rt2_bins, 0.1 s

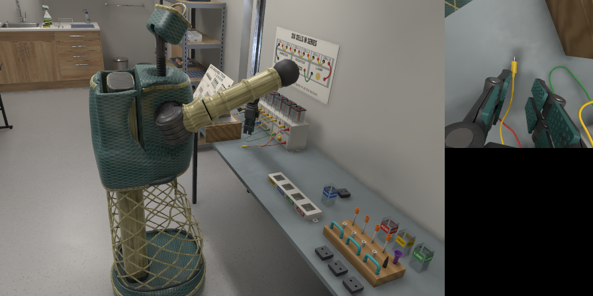R 585 200 120, -3 2 -100, 63 78 0, 32. Base. Camera -147 -1508 957, 28 84 -46, 96 -29 5

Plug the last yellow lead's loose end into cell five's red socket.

0 124 128 120 128 128 144 181 128 128 128
